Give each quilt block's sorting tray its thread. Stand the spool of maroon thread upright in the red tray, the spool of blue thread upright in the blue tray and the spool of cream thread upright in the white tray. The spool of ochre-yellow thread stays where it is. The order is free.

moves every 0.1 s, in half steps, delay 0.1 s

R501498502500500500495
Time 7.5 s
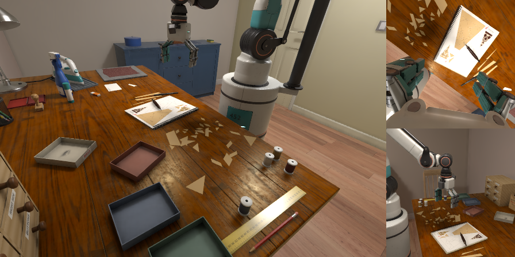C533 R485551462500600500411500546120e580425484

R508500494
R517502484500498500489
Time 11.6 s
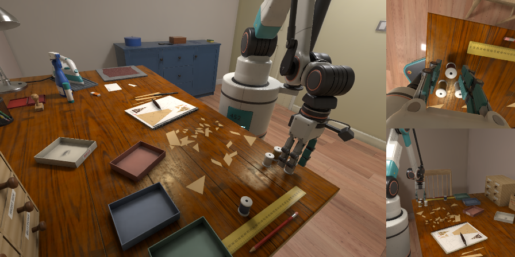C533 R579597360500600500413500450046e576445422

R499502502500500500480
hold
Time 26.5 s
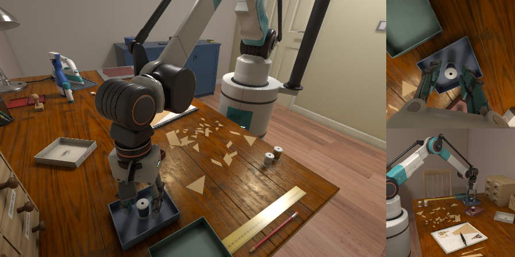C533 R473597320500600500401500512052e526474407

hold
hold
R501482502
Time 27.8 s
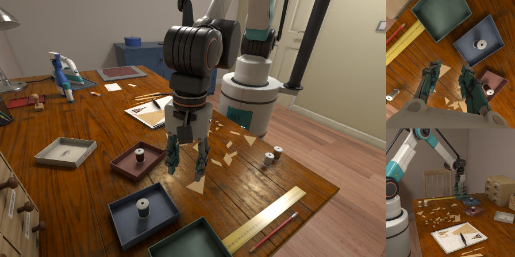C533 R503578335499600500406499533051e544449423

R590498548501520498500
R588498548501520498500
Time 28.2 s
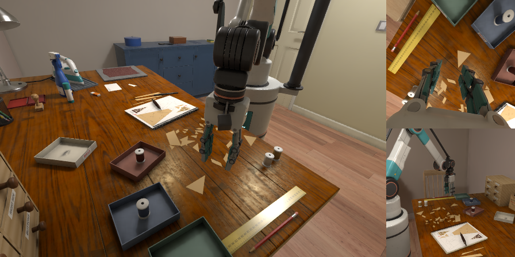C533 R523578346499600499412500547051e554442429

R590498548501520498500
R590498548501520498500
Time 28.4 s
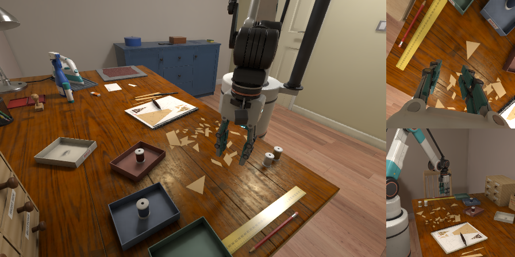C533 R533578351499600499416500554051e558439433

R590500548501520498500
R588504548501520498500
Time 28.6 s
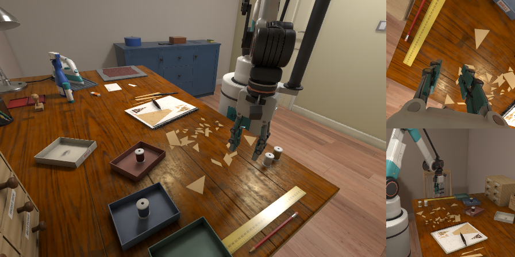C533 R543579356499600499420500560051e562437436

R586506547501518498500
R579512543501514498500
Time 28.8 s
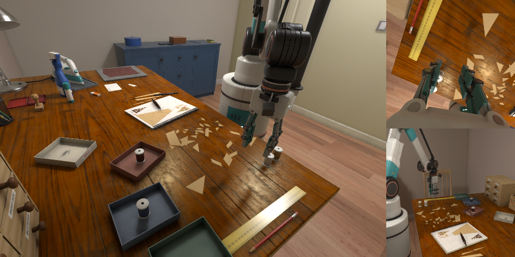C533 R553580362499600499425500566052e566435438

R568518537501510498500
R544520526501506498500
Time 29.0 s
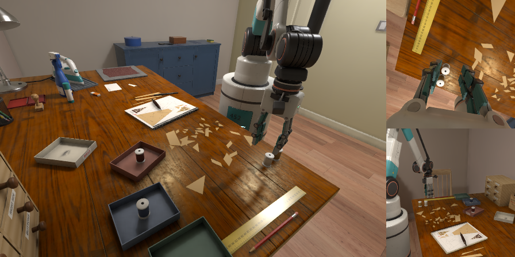C533 R561582366499600499428500569051e569435439

R523518513
R509512505
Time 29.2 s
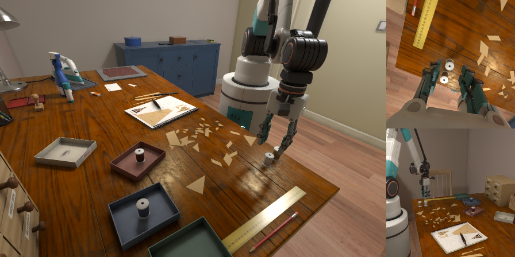C533 R564584367499600499428500570052e569435437

hold
hold
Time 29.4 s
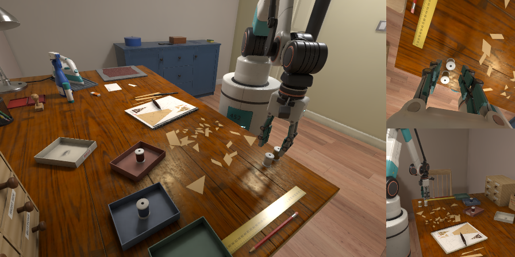C533 R564585367500600500428500570051e570436436

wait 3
R497498503
hold
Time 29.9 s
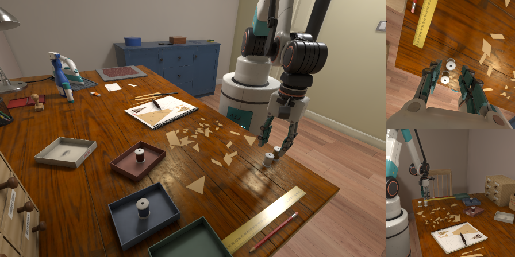C533 R564585367500600500428500570051e569436436

hold
hold
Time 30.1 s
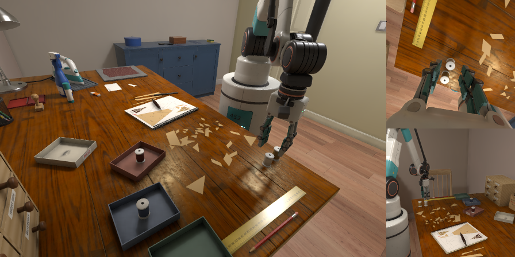C533 R564585367500600500428500570051e569436436

R499512502
R499526502
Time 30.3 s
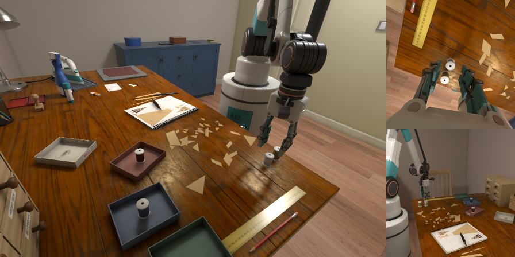C533 R564586367500600500428500570051e569436435

R500538500
R499544502500502500495
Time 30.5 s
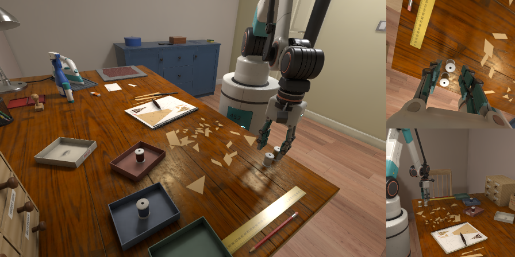C533 R564591367500600500428500570051e569439430

R499536502
R499522502500500500489
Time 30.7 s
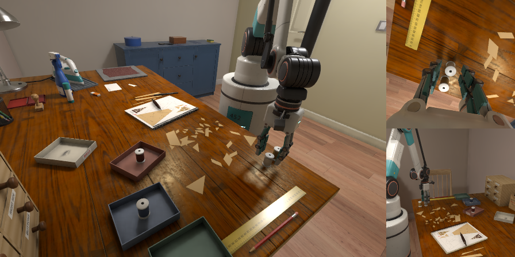C533 R564596367500600500429500570047e569442426

R499510502
R499504502500500500479
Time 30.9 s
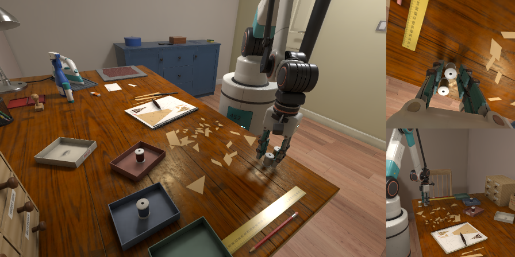C533 R564597367500600500429500570041e569443424

hold
hold
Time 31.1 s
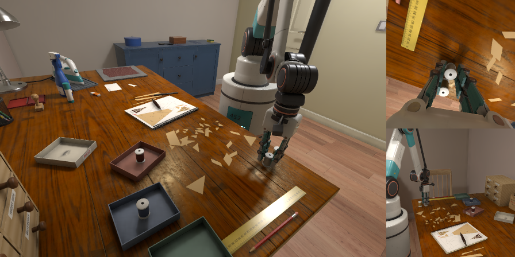C533 R564597367500600500429500570025e569443424

hold
R499480502
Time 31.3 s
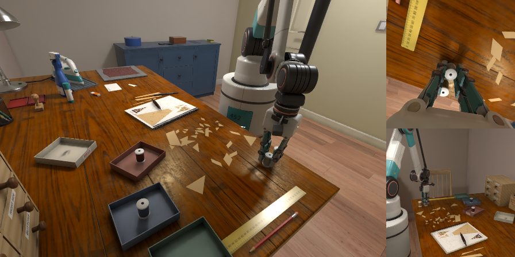C533 R564598367500600500429500570025e569443424

R497462503500500500494
R488442505
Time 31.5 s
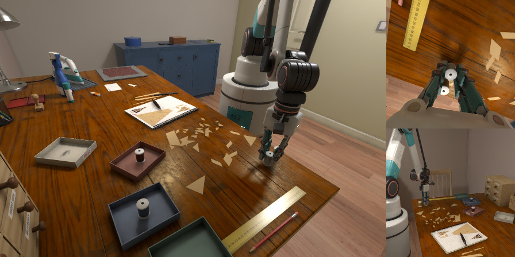C533 R564594367500600500429500570025e569441428

R476428503
R446430505
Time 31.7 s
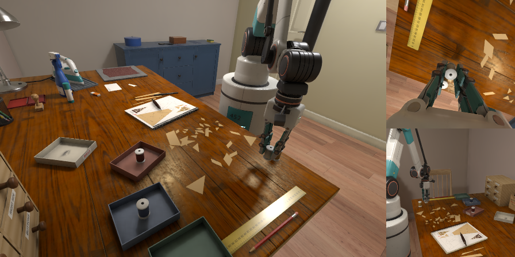C533 R562586367500600500429500570025e568436435

R419446505
R401466503
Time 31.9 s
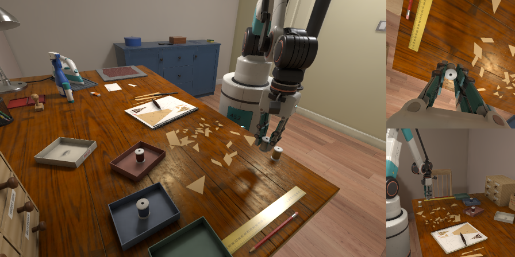C533 R553580368500600500429500570025e566434441

R394484504
R392494505
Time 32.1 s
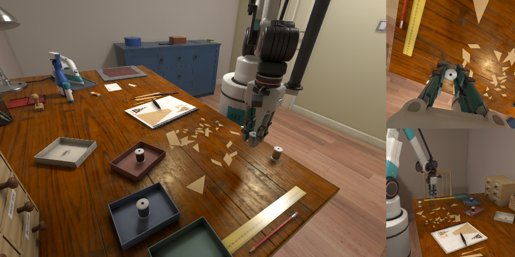C533 R541578368501600500429501570025e562434443

R391498507
R391498507
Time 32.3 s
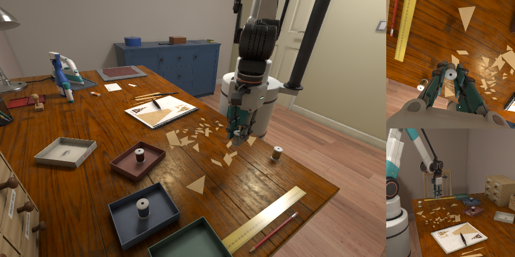C533 R529578368501600500429501570025e557434442

R392498505
R392498505
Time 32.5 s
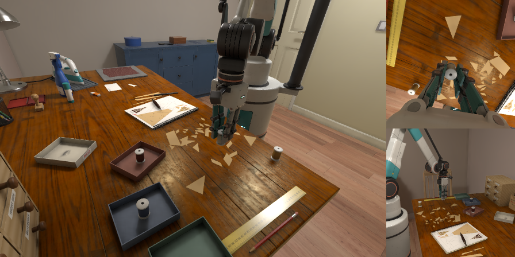C533 R518578369501600500429501570025e553436441

R392498505
R393498507
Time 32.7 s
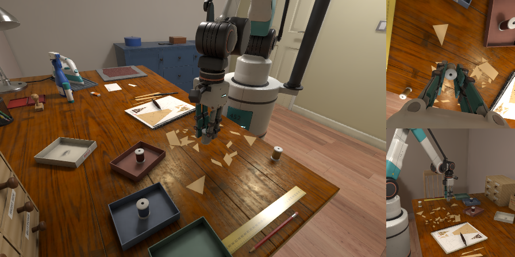C533 R506578369501600500429501570025e548437441

R392498505
R392498505
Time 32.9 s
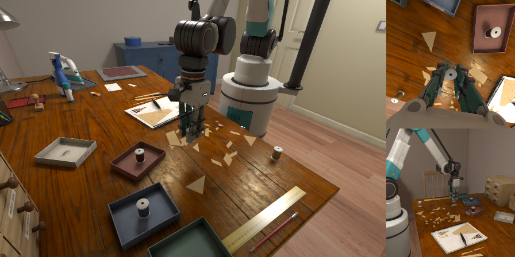C533 R494578370501600500429501570025e543439440

R392500505
R394500505
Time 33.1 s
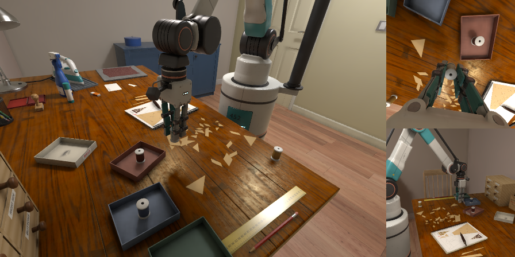C533 R482578370501600500429501570025e537441439

R394498505
R394498505
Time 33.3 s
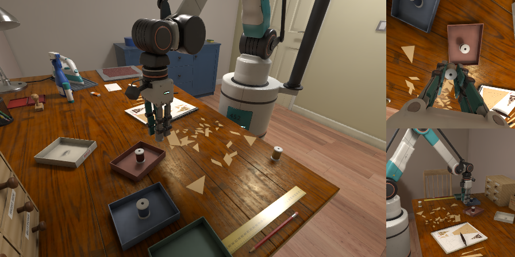C533 R470578370501600500429501570025e532444438

R394498505
R394498505
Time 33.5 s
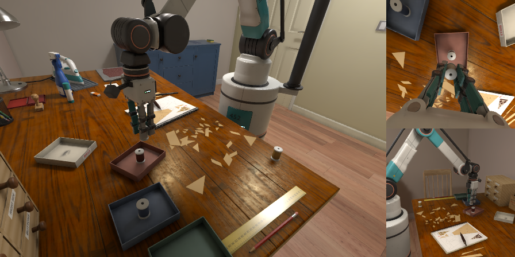C533 R458578371501600500429501570025e526448437

R394498504
R394498504
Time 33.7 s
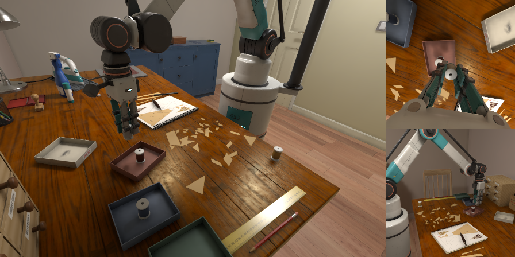C533 R446578371501600500429501570025e520452437

R394498504
R394500504
